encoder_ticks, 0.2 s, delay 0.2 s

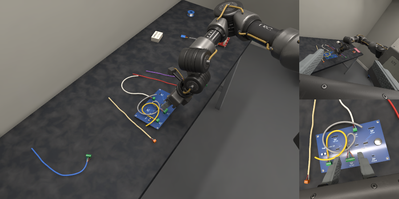R joints 49 77 -69 127 -80 -46 1, 386 -522 69, 34 -33 -88, -71 -71 0, 38. L joints 63 40 -27 107 -59 39 -85, 477 116 468, -17 -98 -7, -94 14 31, 110. Torso joints 755. Camera 617 120 832, -16 -65 -74, -98 19 4
2610,2924,1265,3488,1134,1525,2065,38,2769,2504,1740,3270,1372,2497,1083,110,755

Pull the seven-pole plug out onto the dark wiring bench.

2561,2915,1252,3447,1227,1489,1996,38,2768,2504,1741,3270,1372,2497,1083,110,755
